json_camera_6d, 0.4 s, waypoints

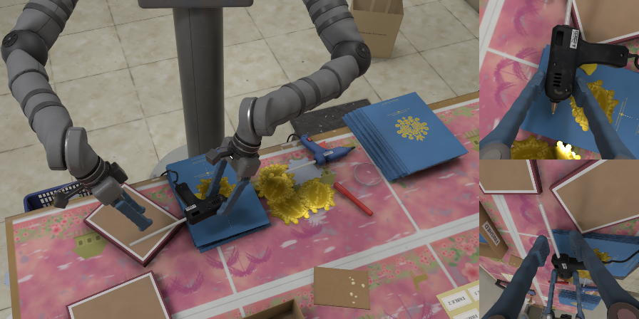R -223 129 1118, 42 60 68, -47 -50 73, 32. L -50 100 1196, -36 77 52, -50 -63 59, 42. Camera 1109, 1 -62 -78
{"right": {"position": [-0.223, 0.129, 1.118], "rotation": [-0.781, 0.621, -0.071, -0.466, -0.503, 0.728], "gripper": 0.032}, "left": {"position": [-0.050, 0.100, 1.196], "rotation": [-0.783, 0.052, -0.620, -0.505, -0.634, 0.586], "gripper": 0.042}}

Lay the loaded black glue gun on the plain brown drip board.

{"right": {"position": [-0.282, 0.095, 1.096], "rotation": [-0.780, 0.623, -0.069, -0.468, -0.505, 0.726], "gripper": 0.032}, "left": {"position": [0.042, 0.135, 1.176], "rotation": [-0.651, 0.200, -0.732, -0.698, -0.536, 0.475], "gripper": 0.032}}
